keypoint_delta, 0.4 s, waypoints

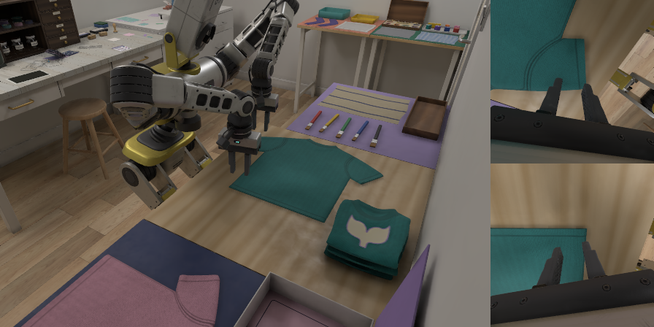R -12 594 851, 0 100 0, -96 0 29, 32. L 57 594 1116, 0 100 0, -96 0 29, 32. Base. Camera 660, 0 56 83, 100 -1 0

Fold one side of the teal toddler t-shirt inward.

R498540502494500489504500511 L495540500497500482502500515 B500500500
